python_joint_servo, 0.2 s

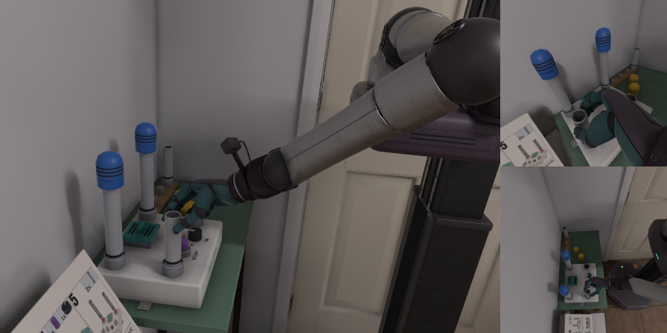R joints -87 90 -43 116 33 -26 125, 481 193 174, 58 45 -68, 61 -79 -1, 24, tips 15 26 124, 24 65 126, 6 66 125, -11 43 56, -22 42 51. Torso joints 841. Base. Camera 295 868 584, 7 -92 -38, -99 -10 8
arm.servo_j([-1.511, 1.572, -0.743, 2.032, 0.576, -0.462, 2.182])
arm.gripper.move(0.024)
arm.move_thumb(0.015, 0.026, 0.124)
arm.move_index(0.024, 0.065, 0.126)
arm.move_middle(0.006, 0.066, 0.125)
arm.move_ring(-0.011, 0.043, 0.056)
arm.move_little(-0.022, 0.042, 0.051)
torso.move(0.841)
base.move(0.000, 0.000, 0.000)

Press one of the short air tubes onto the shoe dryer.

arm.servo_j([-1.513, 1.596, -0.735, 2.013, 0.594, -0.460, 2.182])
arm.gripper.move(0.009)
arm.move_thumb(0.021, 0.069, 0.104)
arm.move_index(0.020, 0.041, 0.116)
arm.move_middle(0.005, 0.046, 0.116)
arm.move_ring(-0.010, 0.042, 0.056)
arm.move_little(-0.021, 0.041, 0.051)
